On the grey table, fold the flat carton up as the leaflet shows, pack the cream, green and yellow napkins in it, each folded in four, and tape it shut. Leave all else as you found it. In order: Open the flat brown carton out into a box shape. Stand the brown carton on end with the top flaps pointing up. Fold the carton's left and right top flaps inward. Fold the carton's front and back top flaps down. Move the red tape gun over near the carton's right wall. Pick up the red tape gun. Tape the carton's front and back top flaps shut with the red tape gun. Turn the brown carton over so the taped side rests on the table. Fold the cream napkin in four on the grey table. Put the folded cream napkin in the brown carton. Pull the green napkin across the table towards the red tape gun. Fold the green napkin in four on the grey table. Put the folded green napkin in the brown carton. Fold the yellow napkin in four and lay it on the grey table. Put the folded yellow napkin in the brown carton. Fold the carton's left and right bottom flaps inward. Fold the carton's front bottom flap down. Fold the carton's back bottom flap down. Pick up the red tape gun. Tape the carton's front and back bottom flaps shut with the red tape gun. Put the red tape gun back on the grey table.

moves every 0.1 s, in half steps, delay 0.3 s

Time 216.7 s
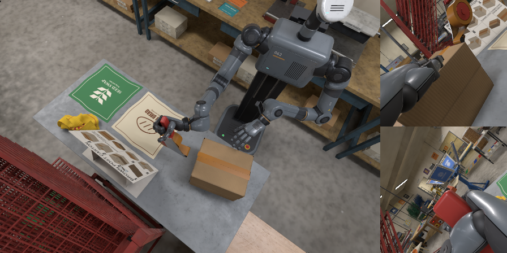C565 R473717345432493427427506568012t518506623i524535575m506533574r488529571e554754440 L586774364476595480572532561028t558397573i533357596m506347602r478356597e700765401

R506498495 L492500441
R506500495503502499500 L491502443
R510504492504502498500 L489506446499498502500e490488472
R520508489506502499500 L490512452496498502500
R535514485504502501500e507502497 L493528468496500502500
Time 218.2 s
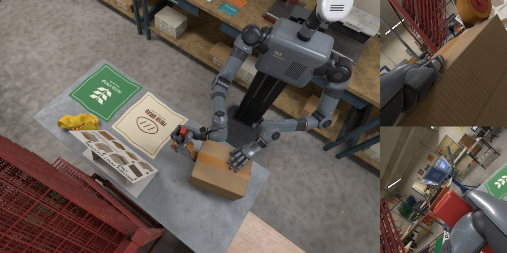C565 R493724337428503431431507572012t518506623i524534574m506534574r488530572e556752435 L581783339471592475570538560030t558397573i534355594m506344598r478355596e697763393

R523498494500506478500e495482482 Lm500504505r500502503
R521498495499504480500e498484482 Li499504505m500505506
R518498495500504483500t502502500 Li499505505
R515498496499504484500 Lm500505506
R511498498499504487500 Lm500505506
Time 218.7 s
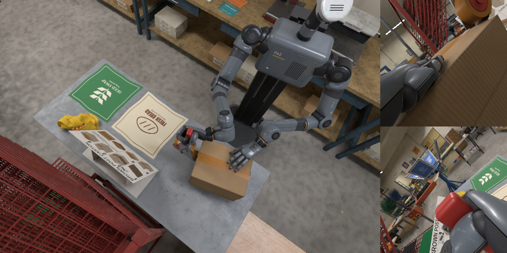C565 R498724337426513434436517575014t517504622i524534574m506534575r488530574e555749431 L581782339471592475570539560029t558397573i533356595m506346600r478355597e697763393

R507498497 Li499504505m500505506
Li499505506m500505505
R503500499498502492500
R503500499 Lr500501501
Lm500505505
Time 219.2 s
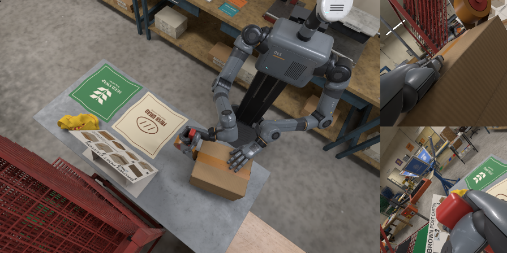C565 R500724336426516435437519575014t517505622i524534575m506534576r488530574e556748430 L581782339471592475570539560029t558397573i533357596m506346601r478356598e697763393

R506498499498500492500 Lr500501500
R508498498496496492500 Lm500505506r500500499
R508498496494494491500 Lm500506506
R506496495494494488500 Lm500505506r500501501
R506494495494494488500 Lr500500501
R506490495494496488500
